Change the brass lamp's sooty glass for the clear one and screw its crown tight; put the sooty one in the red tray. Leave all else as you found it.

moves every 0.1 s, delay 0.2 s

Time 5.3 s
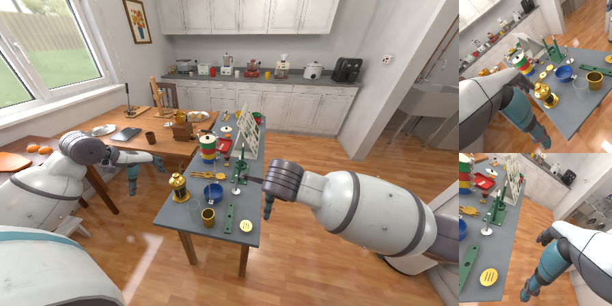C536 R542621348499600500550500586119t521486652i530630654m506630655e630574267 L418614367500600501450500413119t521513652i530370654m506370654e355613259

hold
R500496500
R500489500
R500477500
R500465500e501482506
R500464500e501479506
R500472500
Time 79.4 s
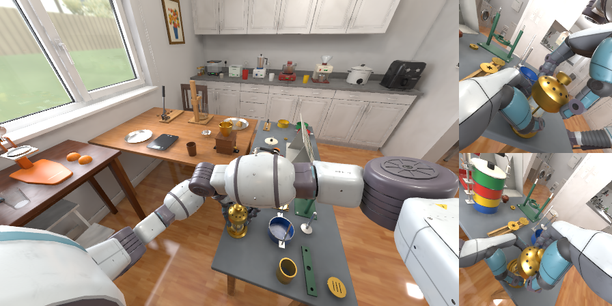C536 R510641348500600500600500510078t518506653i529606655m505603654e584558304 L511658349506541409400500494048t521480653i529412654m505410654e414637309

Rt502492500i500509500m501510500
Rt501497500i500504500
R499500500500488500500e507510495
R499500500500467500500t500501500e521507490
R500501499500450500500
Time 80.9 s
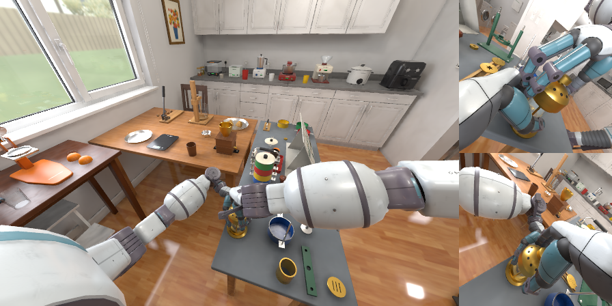C536 R509641348502600500470501595101t522498653i529619655m506618655e615536288 L511659349506541409400500493048t521480653i529412654m505410654e414637309

R499501500498471502500e464442514
R499500501499473502500e442428520
R500499502500475501500
R501499502500477500500e422441519
R501499502500478500500e438463514
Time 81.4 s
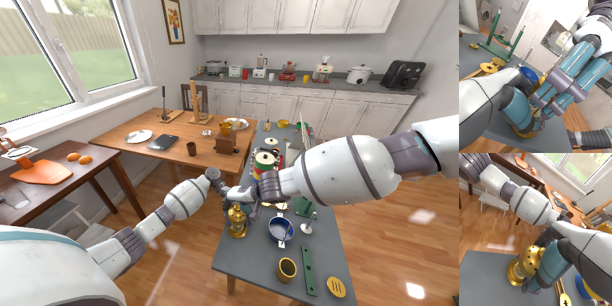C536 R509642348500600500421500562101t522498653i529619655m506618655e603510291 L511659349506541409400500493048t521480653i529412654m505410654e414637309

R501499501499477500500e463485509
R501500500499475500500e482500507
R501500500499468500500e489509508
R499499501500460500500e491516510
R498501500499453500500e499529512
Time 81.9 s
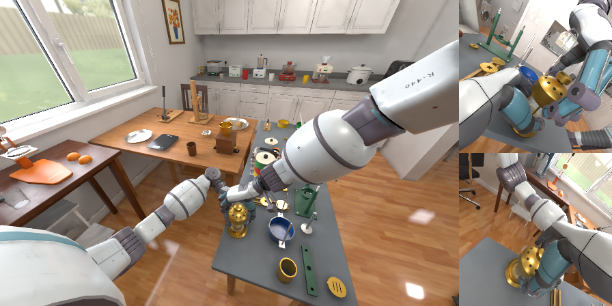C536 R510641348500600501403499524101t522498653i529619655m506618655e580494297 L511658349506541409400500493048t521480653i529412654m505410653e414637309

R498501500499449500500e504540513 Le500499500
R499499502500446500500e506548513
R499502500500444500500e503556514
R499500501500443499500e499559513
R498500501500443499500e493559512
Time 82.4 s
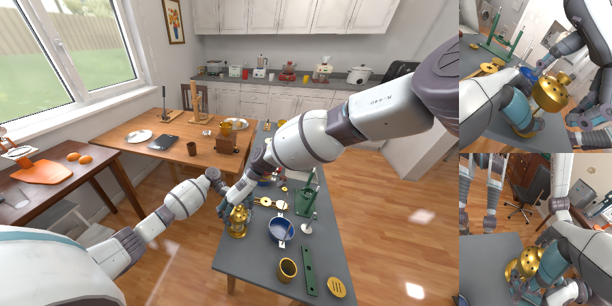C536 R510641348499600500416499445101t522498653i529619655m506618655e580510303 L511659349506541409400500493048t522480653i529412654m505410653e414637309

R497501501500443499500e489558510
R497501500500443500500e488554507
R498501500500453500500t500504500i500499500m500497500e490544504
R498500500501471499500t500507500i500495500m500493500e494527502
R498499500501486499500t500510500i500492500m500490500
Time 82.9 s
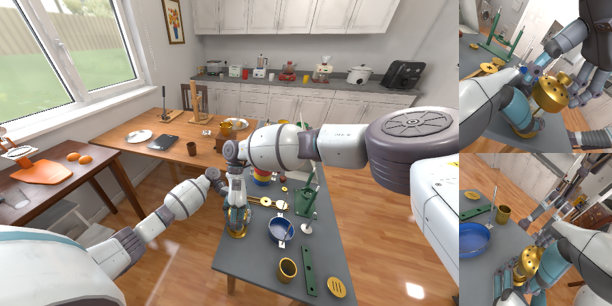C536 R510641348499600500501500400101t522498653i529619655m506618655e578538308 L511659349506541409400500493048t521480653i529412654m505410653e414637309

Rt500510500i500490500m500489500
Rt500504500i501491500m500495500
Rt499504500i501492500m500495500
Rt499503500i500504500m500501500
Rt500503500m500501500
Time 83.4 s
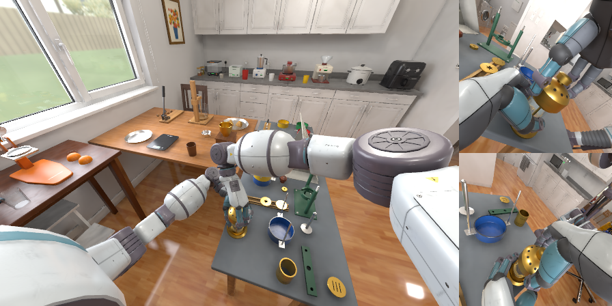C536 R510641348500600500529500404078t522509653i530609655m506607655e576544308 L511659349506541409400500493048t521480653i529412654m505410653e414637309

R499501501500512501500t500504500i500497500m500498500e512520495
R498501501500533501500t501516499i500486499m500492499e530552485
R501503500500550501500t502527497i500479499m500488499e544569474
R503503500500557501500t502530495i499479498m500489498e547555470
R503502500499559501500t502533495i499477498m500488498e548538468
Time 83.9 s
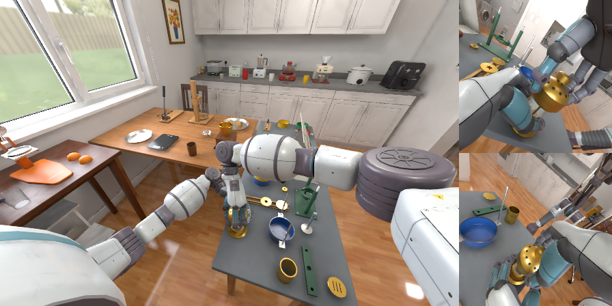C536 R510641348500600500501500400072t521513653i531608655m506604654e581553306 L511659349506541409400500493048t521480653i529412654m505410653e415637309

R501503500499558501500 Lt501468493m501511497
R501503499499558501500
R501502499500558502500t504533494
R500502499500556502500
R499502499500551503500e540492470
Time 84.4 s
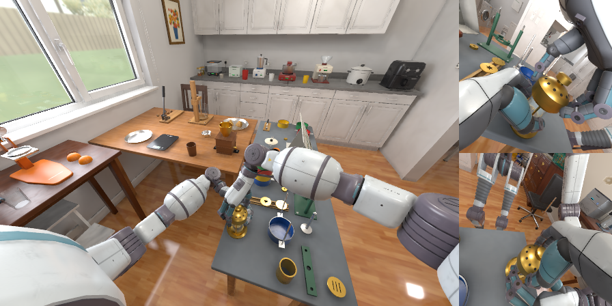C536 R510641349502600500416502446071t520513653i530606655m506603654e604570291 L511659349506541409400500493048t521480653i529412654m505410654e414637309

R498501498500544503500e531468482
R497501498500530503500e519464492
R497501499500515502500
R497501499500507502500e504489499
R498501499500506502500t505534495i499481498m500492498
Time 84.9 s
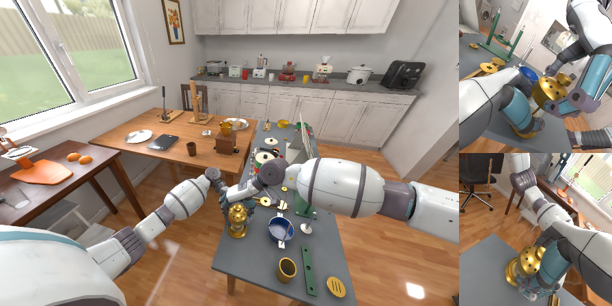C536 R510642349501600500401501516071t520512653i530604655m506601654e621560280 L510659349506541409400500493048t521480653i529412654m506410654e414637309

R498501498501506501500e502489500
R498501498501506501500e502488500
R498501498500505501500e501488501
R498501499500505502500e501490501
R498501499500505502500t507534495m501491499
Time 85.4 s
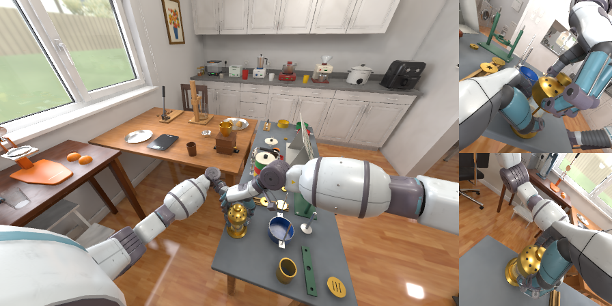C536 R510642348501600500404501527071t519512653i530605655m505601654e622553280 L510659349506541409400499493048t521480653i529412654m506410654e414637309

R498501498500506501500e500488501
R498501498500506501500e499487502
R497501498500505501500e499486502
R497501498500505502500e498488502
R493501496500505502500e493478506
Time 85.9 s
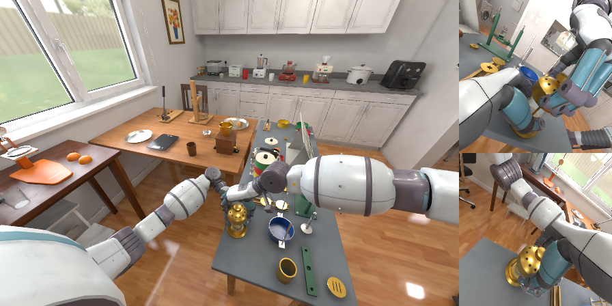C536 R510642349501600500407501536071t520512653i530605655m505601654e622546282 L510659349506541409400500493048t521480653i529412654m506410654e414637309

R485501493499503503500e477451518
R485502492499503503500e459424526
R497503498500506501500t505534496e447414525
R504504501500508501500e449430518 Lt502465493i500514496m500506498
R504504501500507501500t507533497e459454512
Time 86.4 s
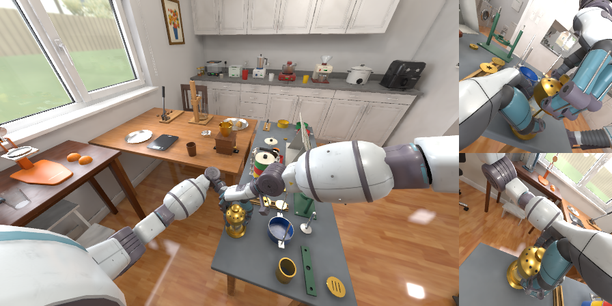C536 R508641348500600499409501542071t516509652i529602655m505600654e613526288 L510658349506541409400500493048t521483653i530415654m506413653e413637309

R502502499500506501500t507532497e467468509
R501502498500507501500t506531497i500483498
R500502498500509501500e455466508
R499502499501510500500t506532496i499482498m501491498e455472508
R499501499501510500500e467481505
